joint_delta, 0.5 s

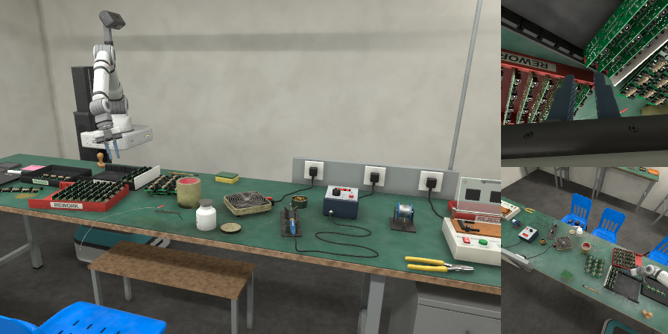R joints 58 40 93 23 32 -28, 440 -529 138, 33 -15 -93, 72 68 15, 20. Torso joints 466. Base. Camera 1507 -1795 569, -30 91 -30, 95 32 0

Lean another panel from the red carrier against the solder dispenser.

R573540438680552109500
